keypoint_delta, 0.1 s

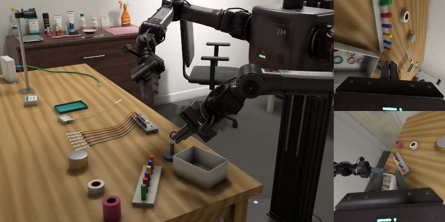R -53 401 1136, 10 53 -84, -74 60 30, 34. L 33 495 1005, -63 71 33, -69 -70 19, 3. Camera 626, 0 38 93, 100 0 0

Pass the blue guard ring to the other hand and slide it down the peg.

R491519487509467492508471478 L493498490494482517487477523
